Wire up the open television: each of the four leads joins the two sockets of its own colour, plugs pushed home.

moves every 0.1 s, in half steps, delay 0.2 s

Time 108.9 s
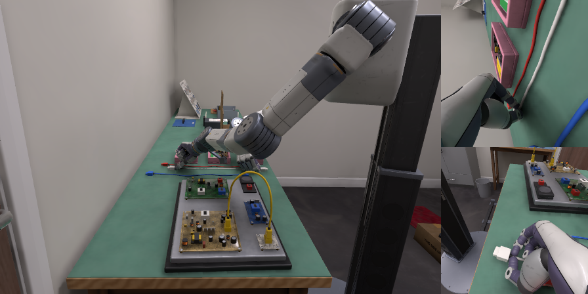C518 R541614520552585489479500402000t518535606i521551608m507544566r490541558l479540553e590549577 L456609520429570494508500400000t515460625i516444627m506455563r490459557l478459551e522550426

R502462499500500506500t500504498i499495497m500501498l500501499 L497480499501500493500t501490497i502513496r500499499
R501436497501498513500t500503499i498496498m500501500r500502500l500501500 L500466494501500487500t500492498i501510497m500501501r500500501l501500501
R497412493501496519500m500500502r500501501l500500501 L500448489501500480500i501511497m500501503r500500502l501501502e458460472
R489388483503496527500l501500502 L504434472502500473500t501490497i502512496e449448454
R481376471501496534500m500499502r500499502 L508426458503500466500m500500501l500500501e449442439
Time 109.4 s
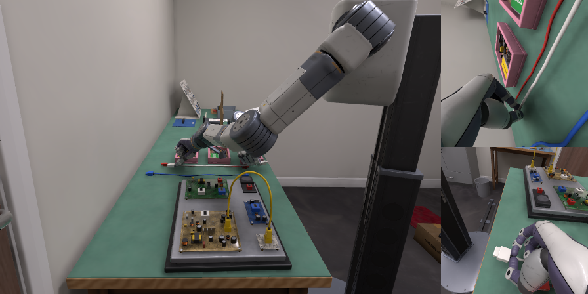C518 R541607520548587489479500402000t517535606i521550608m507545563r490542557l478541551e592547580 L456606519432574495508500400000t515461625i516445627m506455563r490458556l478458551e520548424

R472370458502494540500 L515426437503500460500e455442423
R464372445503494544500 L518424423502502454500e461440417
R456380436503492549500m500500501 L522428407505502448500i502510497m500500501r500500501l500500501e473440407
R451394429502492551500 L524434395506500446500
R446420423503492555500 L528450385505500444500
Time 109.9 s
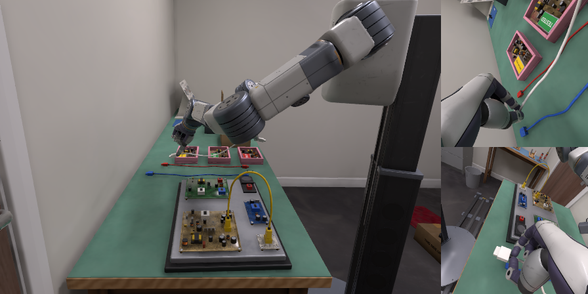C518 R535578512521598493484497401000t517535607i519550608m507544566r490542559l479541553e591540587 L459589508456589496508500400000t515462626i516447626m506455565r490458558l478459553e509535409

R444446417503492555500 L529466377504500442500m500500501
R440472412504492557500 L531482370503502440500
R437490409502492558500t501504498i501495497 L532494368505502439500
R434500408502492558500t501505498m500501500r500500499 L535500364505500439500
R434506408503492555500i502494496m500501499r500501498l500500499 L534502363504500442500
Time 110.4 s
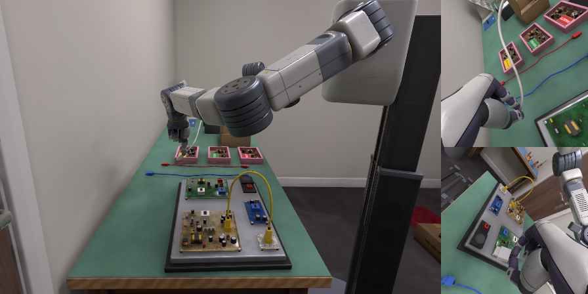C518 R520560493476597497493495400000t517535607i519550608m507544566r490542559l479541553e577540580 L468579480500600500507500400000t516462626i517446626m506455567r490458559l478459553e509524387

R434508408503492555500t501506497m500501498l500500498 L534504363503500445500
R435508410504492550500t501507497i500493495m500500497r500501498 L534506367505500448500
R437508416502494547500m500500498l500501499 L533508371504500453500
R439510419502494542500 L532510379502500458500e519490468
R444512428502496536500 L529516393501502465500
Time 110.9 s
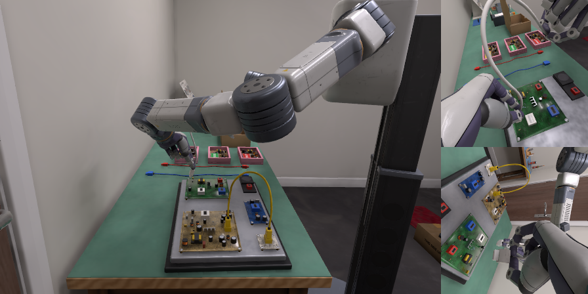C518 R502559471436577496502496400000t517535606i523549608m507545564r490542557l478541552e569547564 L477579448545589503507500400000t516462626i517446626m506455567r490458559l478459553e517522372

R447514435501496530500t502507497i501493495 L527522402500502470500r500501501l501501501
R456516445502496521500m500500499r499500499 L526528416502502478500
R461516453502498514500 L520530429500500485500t500490497i501510497m500500499r500500499l501500500
R473512466 L517530447t500491497i501509497r500500499
R482510477t502505498i499495497 L511526465m500501500
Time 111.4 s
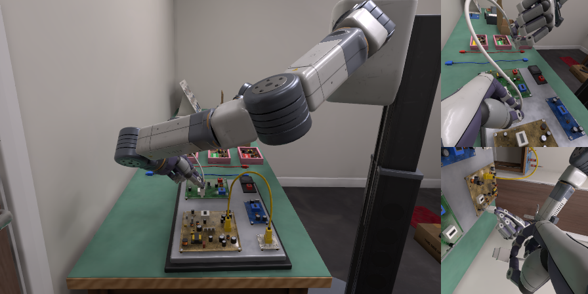C518 R486561453417555495506500400000t516535606i521550608m507545563r490543556l478542551e564551549 L486583420569572505506501400000t516462626i517446626m506455567r490459560l479460554e521522366

R489508489t502503498i499496497m500500502r500500501l500499501 L507522480
Rm500500503r500500502l501499501 L501516493m500500501
Rr500499502l501499502 L500510500
R500502500m500500502
hold
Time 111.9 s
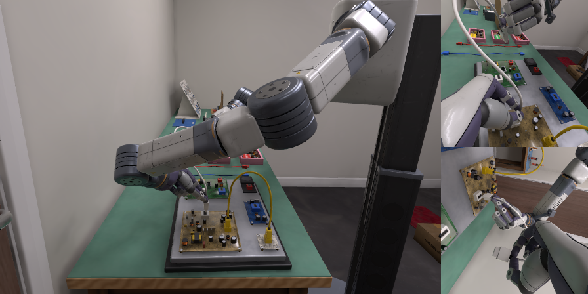C518 R483563448415553495506500400000t516535606i520550608m507545564r490542557l478541552e562551543 L488588413571571505507500400000t516462626i517447626m506456567r490459559l479459554e523523365

hold
hold
R497522499499508503500 L499500503500502500500
R494546496497516508500 L499500503500504500500
R491572495496522510500t501504498r500500501 L500502504500504500500
R491582495496526512500 L499502503500504500500
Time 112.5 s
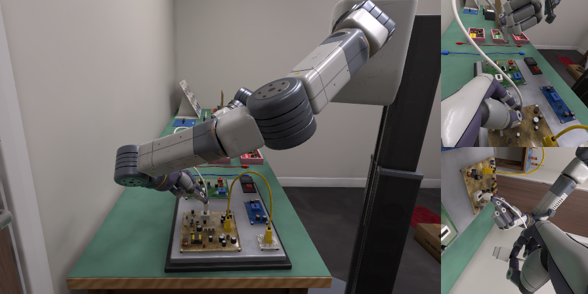C518 R482564448415553496505500400000t516535606i520550608m507545566r490542558l478541553e563552542 L488588413571571504506500400000t516462626i517447626m506456567r490459559l479459554e523524366

R493586494498524510500i500495497e566542440 L500502504500504500500
R496580495497520508500t502505498m500500499r500501499l500500499e546526455 L499502503500504500500
R495564498499512507500m500500498r500501498e523512473 L499502503500504500500
R499550498500508504500t502504499i501496498m500500499r500500499e513506484 L499502503
R500532500m500500501l501500500e502502495
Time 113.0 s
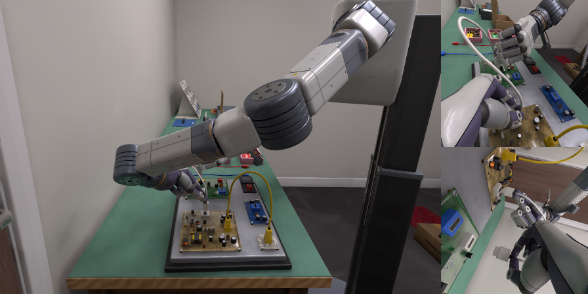C518 R480583448412546511486497401000t516535606i519550608m507545566r490542559l478541553e578562529 L488589414571571502503500400000t516462626i517447626m506456567r490459559l479459554e522524367

R500520500r500499501l501500501e498500501
Re496498502
hold
hold
R500502500
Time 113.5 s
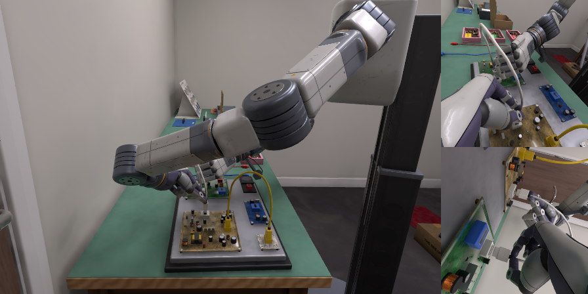C518 R480590448411544514483496402000t517535607i520549608m507545566r490542559l479541553e579563527 L488589414571571501501500400000t516462626i517447626m506456567r490459559l479459554e521525368

hold
R500502500500502500500 L500502500
R498504501500508500500e505502487 L498506501
R498508501500510500500e505502485 L497508499
R497508499500508500500e500500489 L497510499
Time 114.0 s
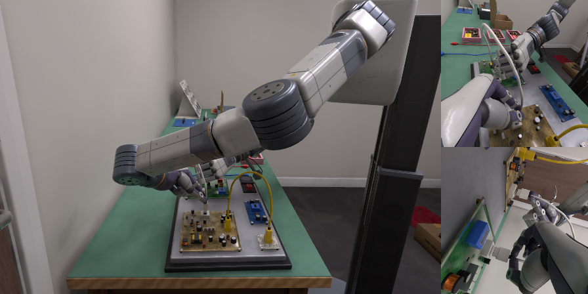C518 R480591448411544514483496402000t517535607i520549608m507545566r490541559l479541553e579563527 L488589414571571501501500400000t516462626i517447626m506456567r490459559l479459554e521525368

R497508499e497500497 L497512499
R500510500e493498503 L500514500
Rt501505498i500495497e490496508 L502516499t500489497i501509497
R501510502499500498500t502506497i501495496r500501499 L501520497t500487496i501510497m500500499r500499499l500500499
R503508501498500494500i501494496m500500498l500500499e486494514 L502524495t499486495i501511496m500500498
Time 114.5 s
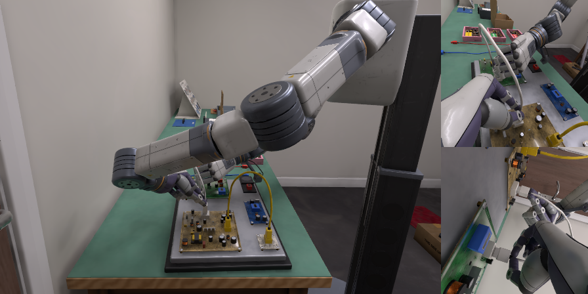C518 R480592448412544519477496403000t516535607i520549608m507545566r490541559l479541553e579563525 L487591414571571501502500400000t516463626i517447626m506456567r490459559l479459554e521526370

R505508502498502490500t502507497r500501498l500501498e478490520 L501528493t499485495i502512496m500500497r499499498l500499498
R505510502498502486500t502508496i499492495m500500498e473488524 L502530490t499484495i502514495
R505506502498500484500t502507497i498494496m500500498r500501498e474486521 L503528492t499484495i502515495m500499498r500499498
R507502501496500484500t502505498i498496497m500500499 L504524494
R506504500497500488500t503504498m500500501r500500501l500500501
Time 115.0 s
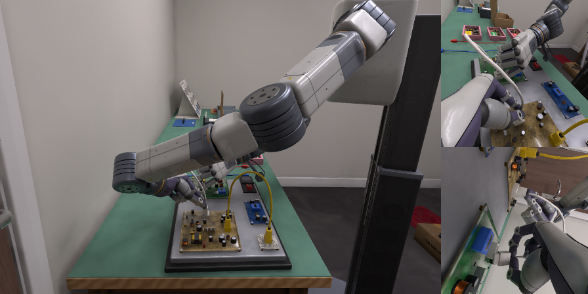C518 R481593448415549519476496403000t516535607i523549608m507545564r490543557l478542552e575561529 L487593414571571502502501400000t518462625i517446626m506456564r490458557l478458552e520527371

R503506497498500490500m499500502r500499502l500499502 L504524494
Rm499500503
Rt502504498r500499501l501499501
R496502500
Rr500500501
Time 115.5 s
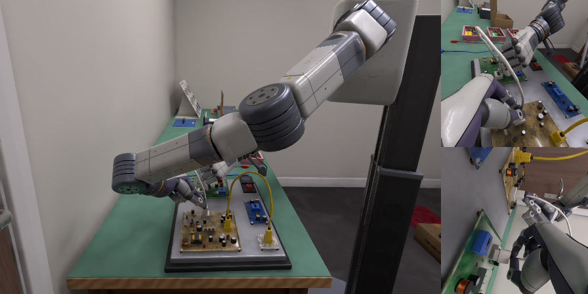C518 R483594449420557517476496403000t516535607i520549608m506545565r490542558l478541553e572559531 L487593414571570502501501400000t519461626i516447626m506455563r490457556l478458551e520527372

hold
hold
hold
hold
R494504496
R493504494
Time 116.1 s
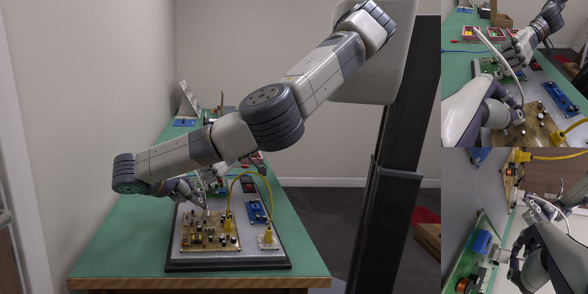C518 R483594449420557517476495403000t516535607i520549608m506545566r490542559l479540553e572559531 L487593414571570502501501400000t519461626i516447626m506455563r490457556l478458551e520527372

hold
hold
hold
R495500498e488494507 L505516496t497485495
R495496498e483490511 L506506498t497492497i501507498m500501503r500501502l500500501
R496492500e482488514 L504498498t496504498i499495499m500500506r500502506l501501503
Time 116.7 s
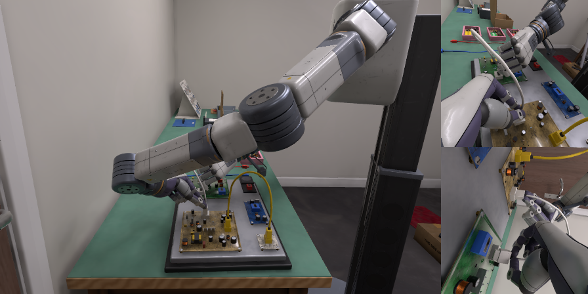C518 R482594448419557517476495403000t516535607i520549608m506545566r490542559l479540553e572559531 L487593414571571502501501400000t519461626i516447626m506455563r490457556l478458551e520527372

R497490499e485488511 L504492498t496510499i498486500m500502508r500502508l501502505
R496490500e485490506 L497486499t497511499i499488498m500501508
R490492498e485490500 L487478501t499508500i499491499m500501504r500501504
R480496498e481488497 L472466501t500502500i500498500m500500502r500500502l500500502
R472498496e474482495 L461456501m500500501
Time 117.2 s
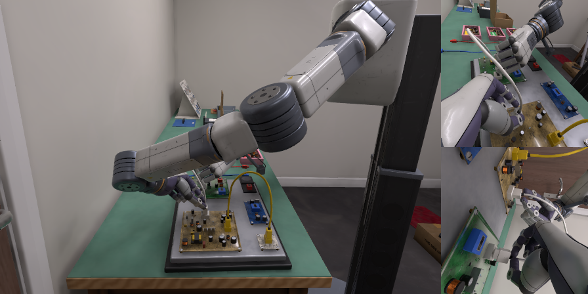C518 R482592448420557517476496403000t516535607i520549608m506545566r490542559l479540553e567557533 L487592414571571501501500400005t515467624i515439626m506456570r490459563l479460555e521526370

R471502497e472480494 L457454500503496503500r500500501l500500502
R471500497e472478494 L455464501508490508500i500501500
R473502498e474480495 L452492505514476518500
R477502497e477482497 L452522509523464529500l500501501
R486504497e482486499 L453550511529454538500
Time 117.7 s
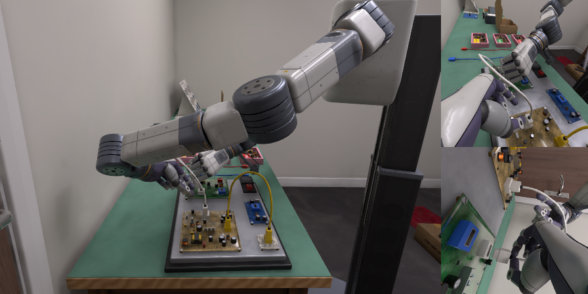C518 R475591448420557518476496403000t516535607i520549608m506545566r490542559l479540553e562553532 L478582414569572505504502400011t515472624i515434625m507457574r490460566l479460559e517523372

R493506499e487488501 L453562513533448543500
L457566516533448543500
L460562514531450539500
L468552511524460531500
L479538507515472522500
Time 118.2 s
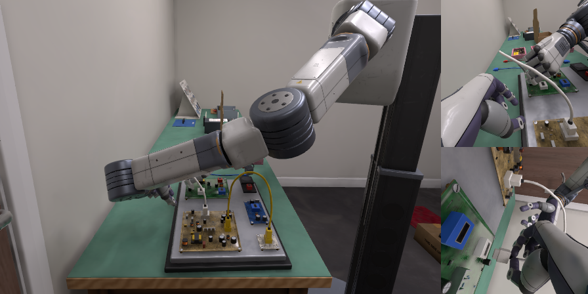C518 R472592447420557517476496403000t516535607i520549608m506545566r490542559l479540553e557549532 L465593419537582543534531411011t515472624i515435625m507457574r490460566l479461560e526529367

L489520505509484511500
hold
L498502501501498502500
hold
hold
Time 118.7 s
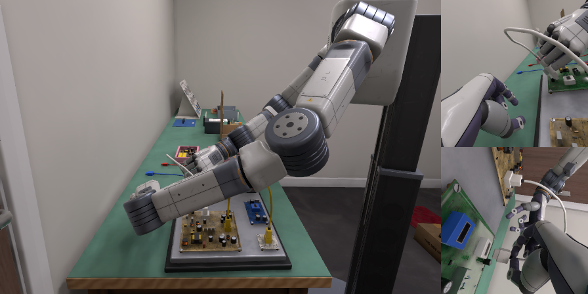C518 R472592447420557517476496403000t516535607i520549608m506545566r490542559l479540553e557549532 L459600421513580559546548425011t515472624i515435625m507457574r490460566l479461560e532537369

hold
hold
R503500501
R503498503
hold
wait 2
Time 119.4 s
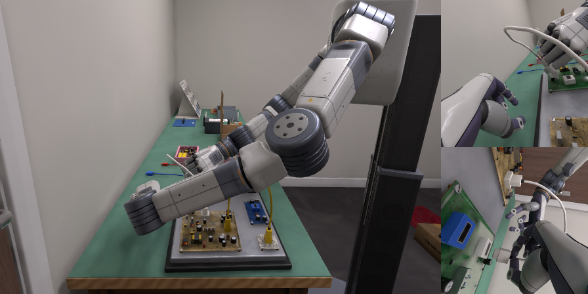C518 R472592447420557517476496403000t516535607i520549608m506545566r490542559l479540553e558550532 L459601421512580559546548425011t515472624i515435625m507457574r490460566l479461560e532537369

R503506501
R505512502
R506516504
R507512501
R507506501
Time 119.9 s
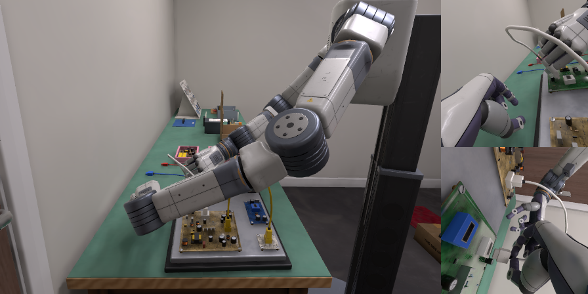C518 R473593448420557517476496403000t516535607i520549608m506545566r490542559l479540553e558550532 L459601421512580559546548425011t515472624i515435625m507457574r490460566l479461560e532537369

R511502500
R512498497
R516498496
R516496496
R516498498
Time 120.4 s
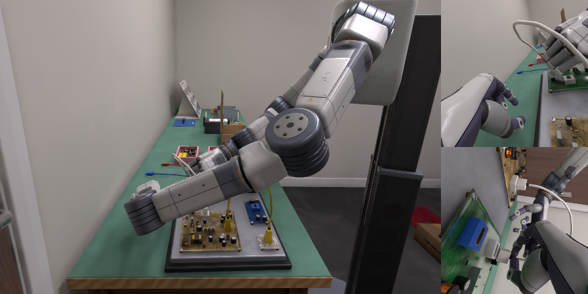C518 R475594448420557517476496403000t516535607i520549608m506545566r490542559l479540553e560551533 L459601421512580559546548425011t515472624i515435625m507457574r490460566l479461560e532537369

R514498498
R512500497
R510502498t502505498
R508502499t503506497i501495496m500500499r500500499
Ri500494496m500500498r500501498l500501499
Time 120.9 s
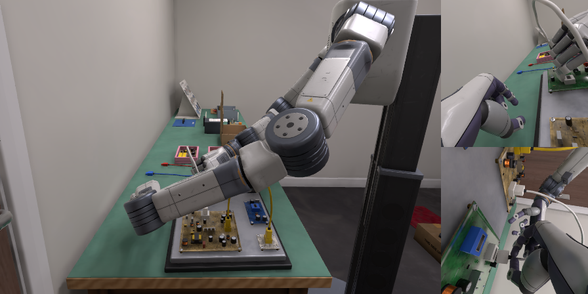C518 R478594447419557517476496403000t515535607i520549608m506545566r490542559l479540553e561553533 L459601422512580559546548425011t515472624i515435625m507457574r490460566l479461560e532537369

Rt503507496
R500502500t504508496m501500498r499501498l500501498
R498498501i497494496
R498492501
R500486500t503508496m500500499r500500499
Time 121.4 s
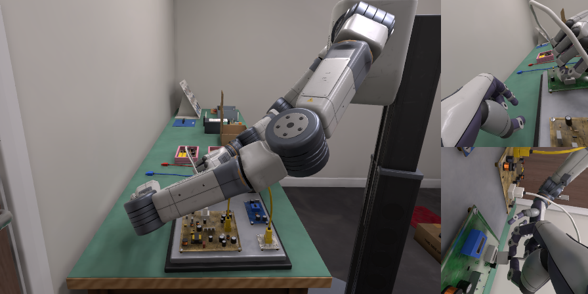C518 R479593447419557517476495403000t515534607i524549608m506545565r490543558l478541552e562553534 L459601421512580559546548425011t515472624i515435625m507457574r490460566l479461560e532537369

R506486498t502505497i501495497
R510490498t502505498m500500501r500500501l500500501
R514496498m500500503r500499502l501499502
R513498499
hold
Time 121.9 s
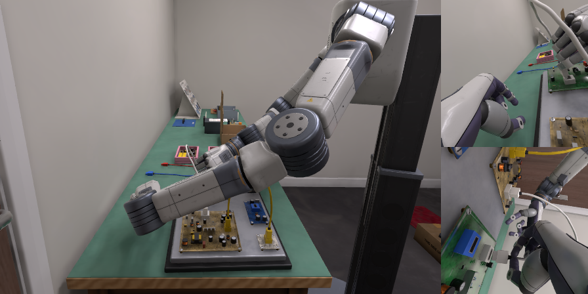C518 R480591447420557517476496403000t516534607i520549608m507545563r490543556l478542551e562552534 L459601422512580559546548425011t515472624i515435625m507457574r490460566l479461560e532537369

Rr500500501l500500501
Rm500499501
hold
hold
R501500502 L501500502 B500501500
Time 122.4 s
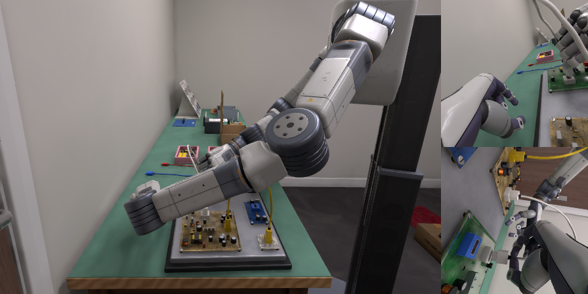C518 R482591447420557517476496403000t516534607i520549608m507545566r490542559l478541553e562553535 L459601421512580559546548425011t515472624i515435625m507457574r490460566l479461560e532537369

R500500504 L500500506 B499502500
R500500511 L500500511 B498504500
R500500515 L500500515 B498507500
R499500520 L499500520 B497509500
R497502523 L497500523 B495511500
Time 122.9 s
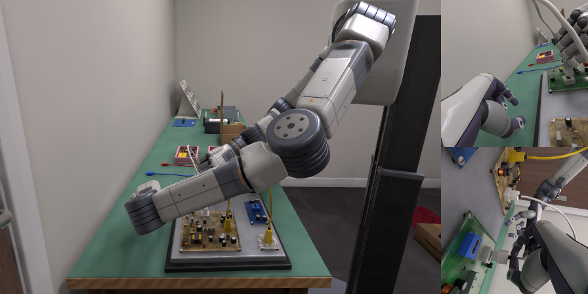C518 R482591447420557517476496403000t516534607i520549608m507544567r490542559l478541554e563553535 L460601422512580559546548425011t515472624i515435625m507457574r490460566l479461560e532537368

R498500527 L498500527 B495513500
R500500530e500494530 L501498530 B495514500
R499500533e500492532 L500500532 B495515500
R499500533e502494532 L499500533 B495515500
R499500535e506496530 L497500534 B494515500
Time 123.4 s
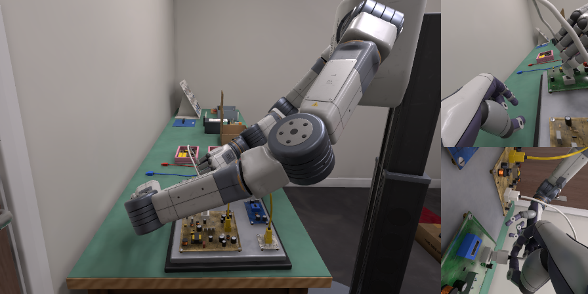C518 R482591446420557517476496403000t516534607i520549608m507544567r490542559l478541554e563552534 L460600421512580559545548425011t515472624i515435625m507457574r490460566l479461560e532538363

R499500533e505496528 L499500533 B494514500
R500498530e504494526 L500500530 B495514500
R499500529 L499500529 B496513500
R497502525 L497500525 B496511500
R498502520 L499500520 B497509500
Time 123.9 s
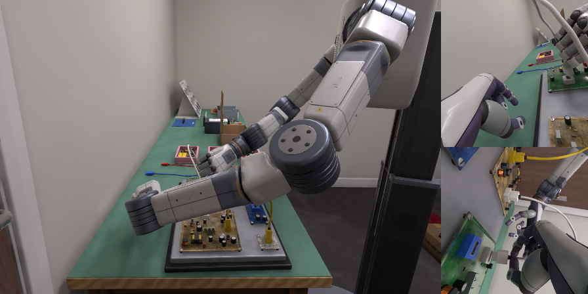C518 R482591446420557517476496403000t516534607i520549608m507544567r490542559l478541554e565551533 L459600421512580559546548425011t515472624i515435625m507457574r490460566l479461560e532540357

R500500515 L502500516 B498507500
R500498511 L501500513 B498504500
R499500507 B499502500
hold
hold
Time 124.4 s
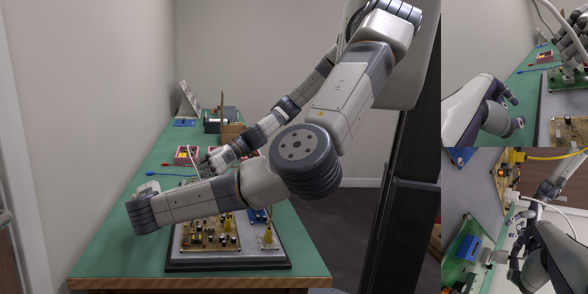C518 R482591446420557517476496403000t516534607i520549608m507544567r490542559l478541554e566550532 L460601421513580559545548425011t515472624i515435625m507457574r490460566l479461560e532541353

hold
hold
R501498502498508501500
R499498503497518503500 L500500500
R499498503494528507500
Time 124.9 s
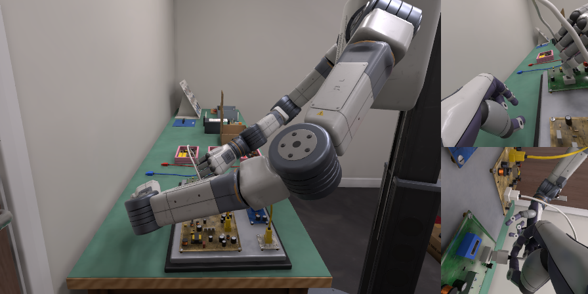C518 R482591446420557517476496403000t516534607i520549608m507544567r490542559l478541554e566550532 L459600421512580559546548425011t515472624i515435625m507457574r490460566l479461560e532541353

R499498503492534508500
R499498503490538508500i500496497
R498500505490538508500t502506497i500495497
R498502505492538508500t502505497i500496497
R497502503494532507500t502505498
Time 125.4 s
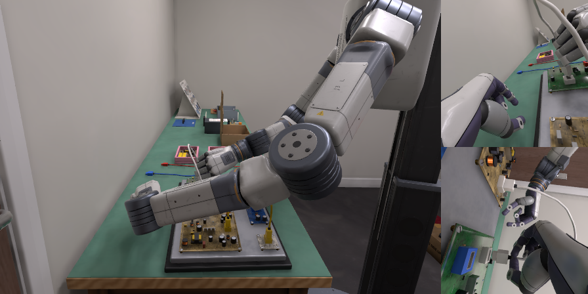C518 R481590448423554534452488413000t515534607i520549608m507544567r490542559l478541554e573558523 L459600421512580559546548425011t515472624i515435625m507457574r490460566l479461560e532541353

R498500501496524506500
R500500500498516505500
R501500502499508503500
hold
hold
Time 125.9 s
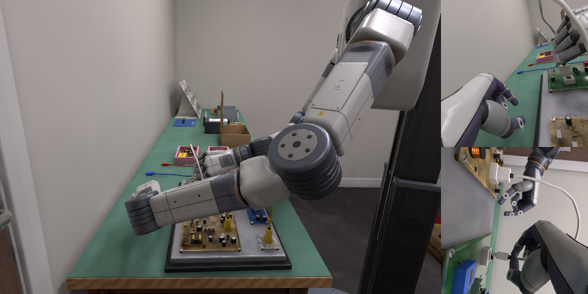C518 R481590449430553548436482426000t515534607i519549608m507544567r490542559l478541554e579563512 L459600421512580559546548425011t515472624i515435625m507457574r490460566l479461560e532541353

R500500500500500500500
hold
hold
Rt502504498i501496498
Rm500500501r500499501l501500501
hold
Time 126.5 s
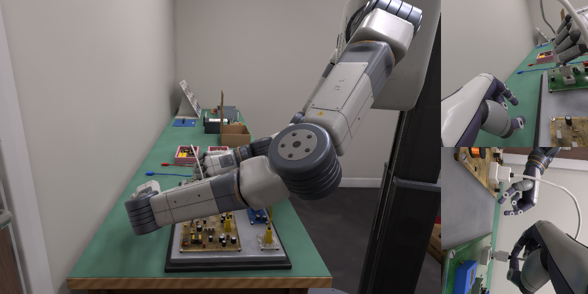C518 R481590449430553548435482426000t515534607i519549608m507544567r490542559l478541554e579563511 L459600421512580559546548425011t515472624i515435625m507457574r490460566l479461560e532541353

R501500502
hold
R503500501
hold
hold
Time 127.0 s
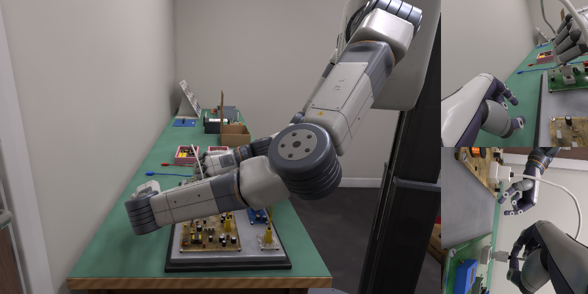C518 R481590450430553548435482426000t516534607i520549608m507544568r490541560l479541555e579563511 L459600421512580559546548425011t515472624i515435625m507457574r490460566l479461560e532541353

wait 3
R501498502500492500500
R501498502500482500500t502505498e491492536
R501498502500472500500
R501500502500464500500
R501498502500458500500
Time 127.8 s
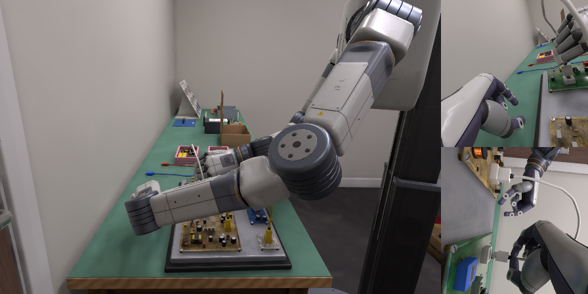C518 R482590450429553546438482424000t516534607i520549608m507544568r490541560l479541555e579562514 L459600421512580559546548425011t515472624i515435625m507457574r490460566l479461560e532541353

R503498501500452500500
R503498501500448500500i500495497m500500499r500501499l500500499
R503500501499444498500t502506497m500501498r500501498
R501498502499440498500t502507497i501494496l500501498
R501498502499438498500t503508496m500500497r500501498l500501498
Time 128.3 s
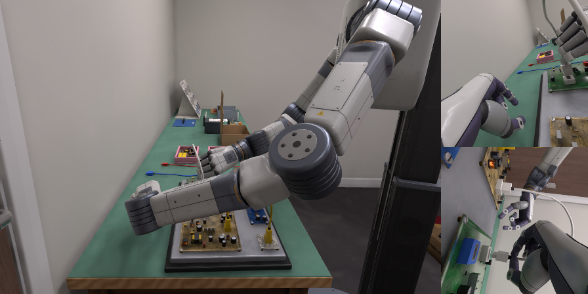C518 R482590449416552516470482406000t515534607i519549608m507544567r490541560l479541554e574556531 L459600421512580559546548425011t515472624i515435625m507457574r490460566l479461560e532541353

R500500504500438500500i501493495m500500497r500501498l500501498
R500502504500438500500t502509496r500501498
R500502504499438498500
R501502502499440498500
R501502502499444498500
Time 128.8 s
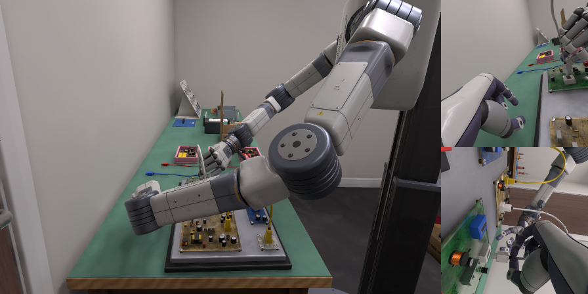C518 R482590447419552474520482404000t516535607i521549608m507544563r490543557l478542552e560538545 L459600421512580559546548425011t515472624i515435625m507457574r490460566l479461560e532541353

R501504502502448499500
R500502500502452499500
R500502500500458500500t502506497i500495496
R501502502500466500500i500495497
R501500502500474500500t502505498i500496498m500500501r500499501l501499501
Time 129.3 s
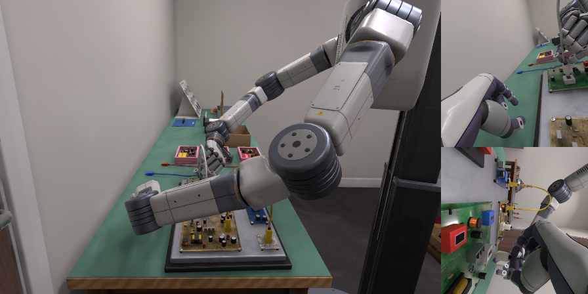C518 R483590447437553443557482420000t516535607i520549608m507545563r490543556l478542551e548527541 L459600421512580559546548425011t515472624i515435625m507457574r490460566l479461560e532541353

Rm500500502r500499502
Ri501496497m500500503l501499502
hold
Rr500500501
hold
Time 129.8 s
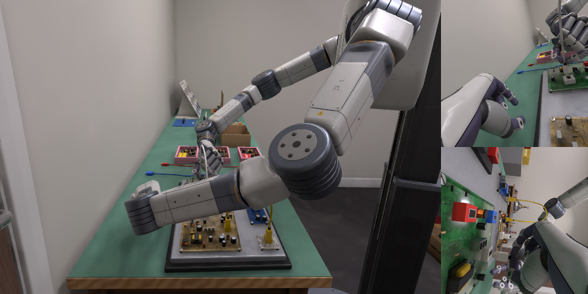C518 R484590447451552430574482435000t516534607i521549608m507544565r490542558l479541553e544526534 L459600421512580559546548425011t515472624i515435625m507457574r490460566l479461560e532541353

hold
R500502500496492502500m500500501
R502502499493484505500
R502504499490482506500
R502504499490484506500
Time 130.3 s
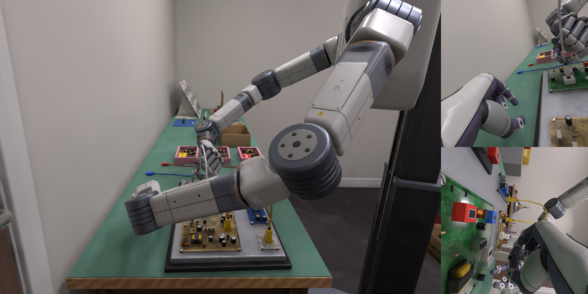C518 R484590447452552429575482436000t516535607i520549608m507544566r490542559l479541553e544526534 L459600421512580559546548425011t515472624i515435625m507457574r490460566l479461560e532541353

R502504499493490503500
R502502499496494502500
hold
R500500500
hold
